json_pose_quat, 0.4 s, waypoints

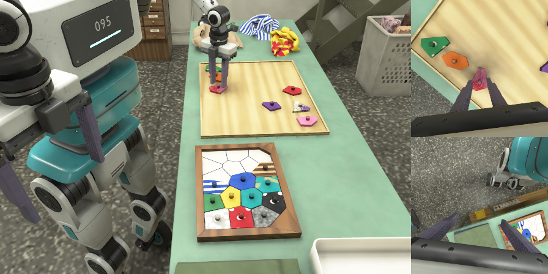R 300 -300 310, 0 0 -100, 0 100 0, 128. L 185 507 43, 0 0 -100, 99 -16 0, 42. Base. Camera 662 -503 687, -36 68 -64, 89 46 -2
{"right": {"position": [0.300, -0.300, 0.310], "rotation": [0.000, 0.000, -1.000, 0.000], "gripper": 0.128}, "left": {"position": [0.185, 0.507, 0.043], "rotation": [0.002, -0.761, -0.649, -0.001], "gripper": 0.042}, "base": [0.000, 0.000, 0.000]}

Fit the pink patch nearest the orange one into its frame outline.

{"left": {"position": [0.185, 0.507, 0.034], "rotation": [0.000, -0.758, -0.652, 0.001], "gripper": 0.030}}
